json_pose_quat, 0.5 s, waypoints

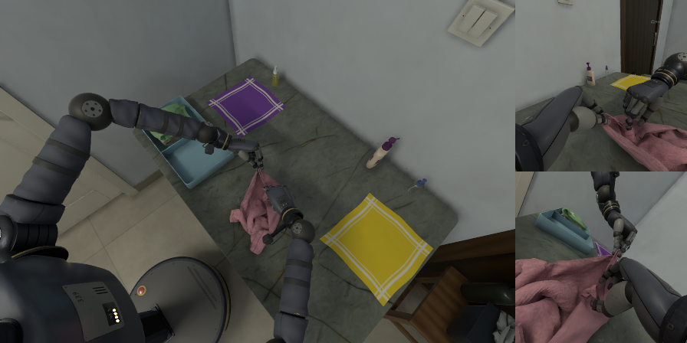R 635 1 62, 12 43 -90, 23 87 44, 21, tips 15 22 125, 16 72 126, 6 44 74, -10 41 66, -22 39 60. L 662 93 132, 0 -64 -77, -85 40 -34, 0, tips 15 -44 125, 16 -57 127, 6 -45 63, -10 -43 56, -22 -42 51. Base. Camera 422 -203 876, 27 34 -90, 76 -65 -2
{"right": {"position": [0.635, 0.001, 0.062], "rotation": [0.031, 0.128, 0.965, 0.225], "gripper": 0.021, "thumb": [0.015, 0.022, 0.125], "index": [0.016, 0.072, 0.126], "middle": [0.006, 0.044, 0.074], "ring": [-0.010, 0.041, 0.066], "little": [-0.022, 0.039, 0.060]}, "left": {"position": [0.662, 0.093, 0.132], "rotation": [0.164, 0.459, -0.821, 0.297], "gripper": 0.000, "thumb": [0.015, -0.044, 0.125], "index": [0.016, -0.057, 0.127], "middle": [0.006, -0.045, 0.063], "ring": [-0.010, -0.043, 0.056], "little": [-0.022, -0.042, 0.051]}, "base": [0.000, 0.000, 0.000]}

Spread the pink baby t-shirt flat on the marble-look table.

{"right": {"position": [0.637, 0.009, 0.044], "rotation": [0.031, 0.129, 0.965, 0.225], "thumb": [0.015, 0.022, 0.124], "index": [0.015, 0.072, 0.126]}, "left": {"thumb": [0.021, -0.091, 0.098], "index": [0.026, -0.011, 0.097], "middle": [0.006, -0.044, 0.063], "ring": [-0.011, -0.043, 0.055]}}
